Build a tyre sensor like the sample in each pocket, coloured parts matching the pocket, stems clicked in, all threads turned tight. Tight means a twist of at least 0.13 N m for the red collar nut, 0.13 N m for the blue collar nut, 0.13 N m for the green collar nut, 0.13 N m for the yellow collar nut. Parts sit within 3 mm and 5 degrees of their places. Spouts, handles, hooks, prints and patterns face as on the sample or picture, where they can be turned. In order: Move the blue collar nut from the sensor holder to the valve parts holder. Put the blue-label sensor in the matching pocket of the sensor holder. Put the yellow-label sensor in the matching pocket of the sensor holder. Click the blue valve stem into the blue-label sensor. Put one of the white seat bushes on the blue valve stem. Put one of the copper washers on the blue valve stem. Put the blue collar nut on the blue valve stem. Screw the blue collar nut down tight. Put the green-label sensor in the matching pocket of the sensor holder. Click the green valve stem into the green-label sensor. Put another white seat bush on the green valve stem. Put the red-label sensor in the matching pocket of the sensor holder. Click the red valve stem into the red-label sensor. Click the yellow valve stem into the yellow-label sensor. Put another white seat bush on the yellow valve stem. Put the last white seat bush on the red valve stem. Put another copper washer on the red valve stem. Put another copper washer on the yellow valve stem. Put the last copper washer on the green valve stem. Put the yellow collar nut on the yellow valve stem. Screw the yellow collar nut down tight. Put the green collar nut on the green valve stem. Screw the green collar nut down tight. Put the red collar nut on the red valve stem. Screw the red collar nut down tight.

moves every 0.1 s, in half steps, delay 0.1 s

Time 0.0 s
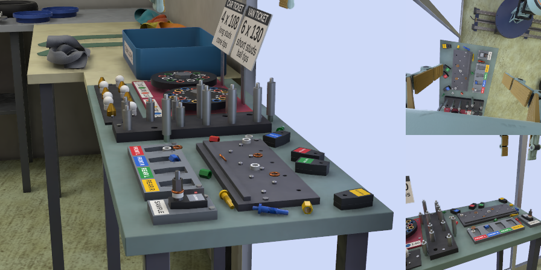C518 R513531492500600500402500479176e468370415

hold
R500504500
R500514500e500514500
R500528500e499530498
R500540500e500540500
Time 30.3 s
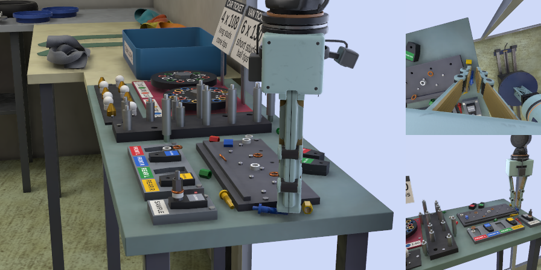C518 R537597477501600500485500401015e492418423

R500510500
hold
R500502500
R500502500500500500492
R500502500500500500492
R500502500500500500492
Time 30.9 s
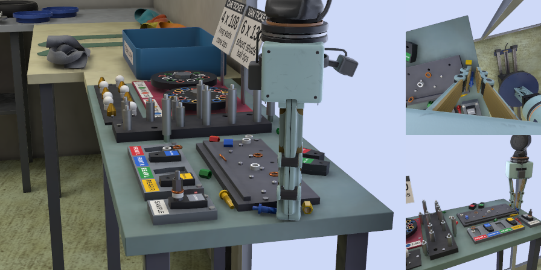C518 R537599477501600500485500401015e493419424

hold
R500502500500500500493
hold
hold
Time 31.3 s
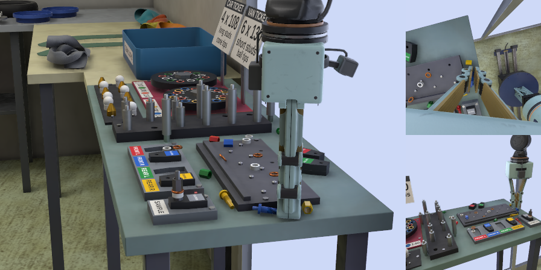C518 R537599477501600500485500401006e493419424

hold
hold
hold
hold
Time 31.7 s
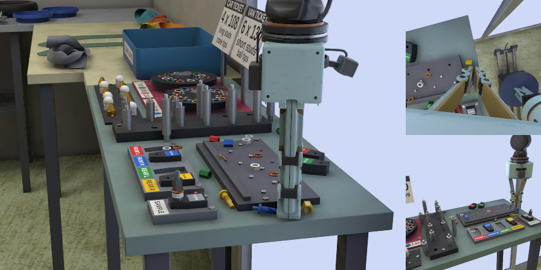C518 R537599477501600500485500401005e493419424

hold
R500492500
R500482500
R498466501
R497456505498500501500
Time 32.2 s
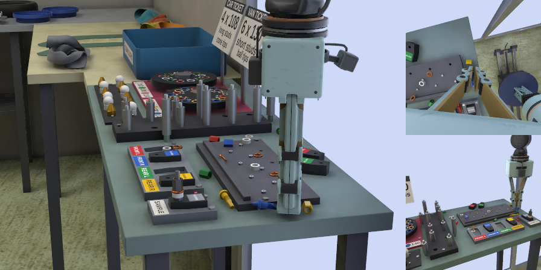C518 R537595477501600500485500401005e491417422

R489450512490500504500
R483454523481498503500
R472464541467498502500
R459474554458498497500
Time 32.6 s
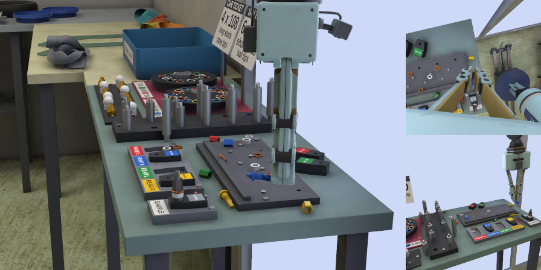C518 R533585482499599488485488402005e486417426

R453486562451496489500
R450492562452496481500
R449498563454496471500
R447500561457496463500
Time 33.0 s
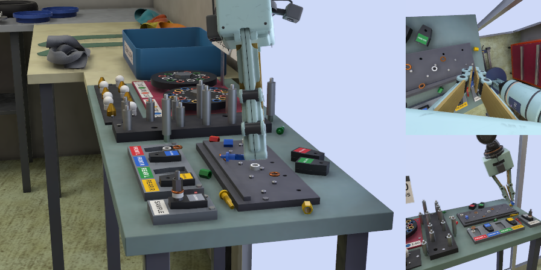C518 R524582493508591459485460410005e479427444

R443500563460494457500
R440498560464492449500
R439498561470490441500
R436498561478486435500
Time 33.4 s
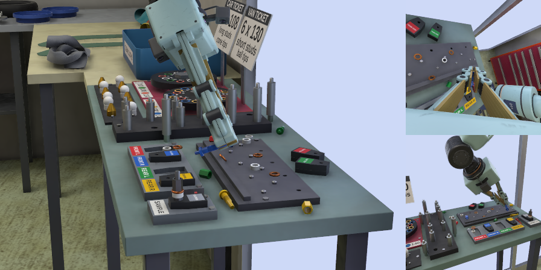C518 R512581507537569438471445422005e461446468

R433498560484482429500
R428498560493476424500
R425502560502472419500
R422506554510466417500
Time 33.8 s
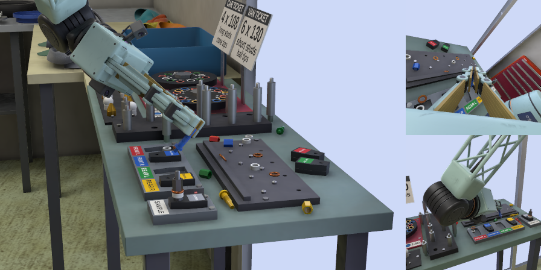C518 R498580520572535440455459421005e436465485

R427512550516464420500
R439514537517468435500
R455518528516472452500
R473516515512482471500
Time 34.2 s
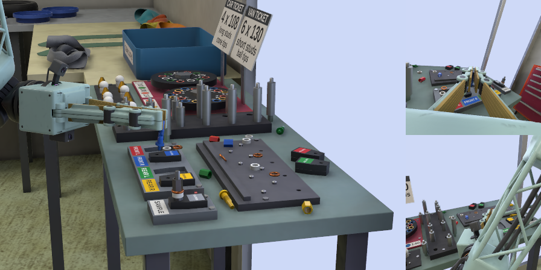C518 R483583530593494465464495407005e410489495

R487514509507492486500
R497506503502498496500
hold
hold
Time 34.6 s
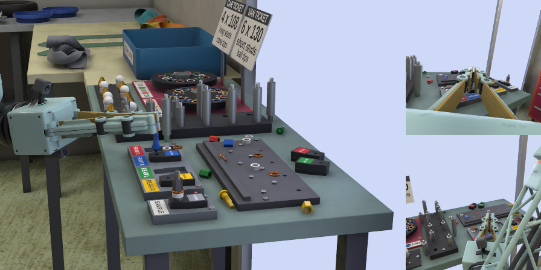C518 R481585531594489468468500405005e408493497

hold
hold
R499502498
R499506498
R500510500
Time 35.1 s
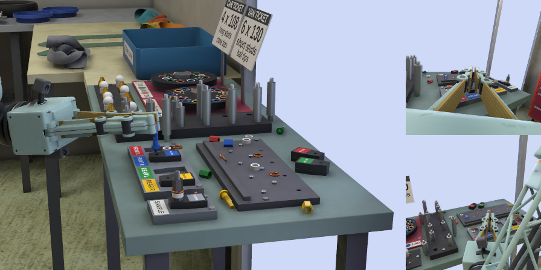C518 R481585531594489468468500405005e408493497

R500510500503500500500
R502512499
R500512500
R500510500
